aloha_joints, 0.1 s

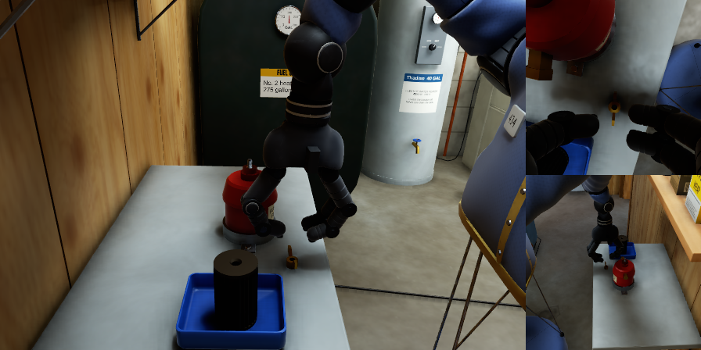R joints 131 7 -114 128 -53 20 15, 504 100 59, 5 0 -100, -97 -25 -4, 28, tips 0 -26 159, 15 25 160, -15 25 160. Torso joints 460. Camera 511 631 389, 7 -91 -41, -100 -9 2
[2.287, 0.121, -1.981, 2.229, -0.927, 0.344, 0.257, 0.19, 0.000, -0.026, 0.159, 0.015, 0.025, 0.160, -0.015, 0.025, 0.160, 0.460]

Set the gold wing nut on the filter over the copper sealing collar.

[2.247, 0.107, -2.001, 2.234, -0.925, 0.289, 0.261, 0.19, 0.000, -0.026, 0.159, 0.015, 0.025, 0.160, -0.015, 0.025, 0.161, 0.460]
